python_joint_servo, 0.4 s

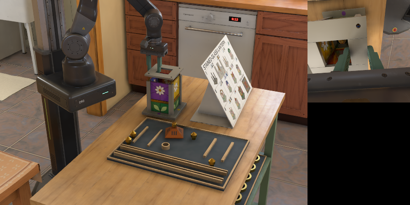R joints -51 24 113 0 43 116, 325 221 197, 0 0 -100, -91 -42 0, 36. Torso joints 487. Base. Camera 1669 -991 958, -66 59 -46, 67 74 -1
arm.servo_j([-0.882, 0.427, 1.972, 0.004, 0.744, 2.018])
arm.gripper.move(0.036)
torso.move(0.487)
base.move(0.000, 0.000, 0.000)

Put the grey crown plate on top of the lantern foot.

arm.servo_j([-0.887, 0.470, 1.997, -0.005, 0.666, 2.028])
arm.gripper.move(0.026)
